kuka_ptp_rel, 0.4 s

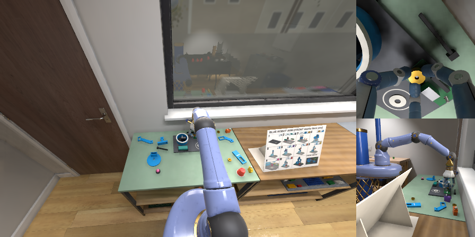R joints -1 69 -11 54 12 58 66, 673 -47 841, -1 0 -100, 24 -97 0, 17, tips 0 -15 144, 17 9 145, -14 7 144. Torso joints 591. Base. Camera 23 145 1623, 75 -6 -66, -8 -100 0

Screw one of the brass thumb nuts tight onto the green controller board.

PTP_REL {A1 -0.06, A2 -0.10, A3 -0.78, A4 0.04, A5 1.31, A6 -0.45, A7 4.27}
GRIP(2.5)
SET_index({index_x 1.4, index_y -0.6, index_z 0.9})
SET_middle({middle_x 0.4, middle_y 1.0, middle_z 0.0})
SET_base({forward 0.0, left 0.0, turn_left 0.04})
